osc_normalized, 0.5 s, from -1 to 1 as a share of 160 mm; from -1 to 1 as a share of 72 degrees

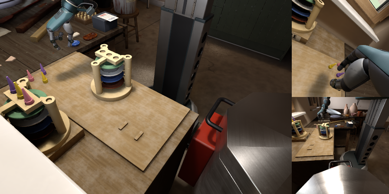R 542 -205 893, -2 -3 -100, 93 -37 0, 16, tips 15 25 124, 15 68 126, 7 44 74. Camera 912 448 1294, -60 -40 -70, -60 80 5

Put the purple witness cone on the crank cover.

[0.263, -0.682, -0.296, 0.026, -0.011, -0.139, 0.73, 0.001, 0.011, 0.000, 0.002, -0.004, -0.006, -0.006, 0.001, 0.002]
